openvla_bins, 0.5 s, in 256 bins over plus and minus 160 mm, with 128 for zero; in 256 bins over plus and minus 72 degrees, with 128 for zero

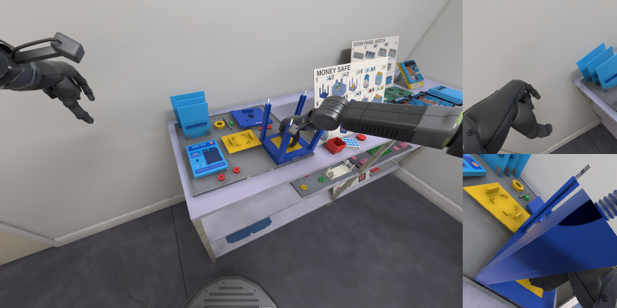R 224 -57 629, 8 61 79, -43 -69 58, 27, tips 15 17 124, 15 74 126, 7 44 69, -10 41 61, -22 40 55. L -347 -116 379, -9 48 87, 33 84 -43, 40, tips 15 -9 125, 15 -85 125, 6 -44 74, -10 -40 66, -21 -39 59. Base. Head 0 38. Camera 471, 0 -68 -73

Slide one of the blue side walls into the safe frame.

138 134 92 129 128 128 68 128 129 128 128 128 128 128 128 131 128 128 130 128 128 130 128 128 128 128 128 128 107 128 128 128 128 128 128 128 128 128 128 128 128 128 128 128 128 128 128 128 128
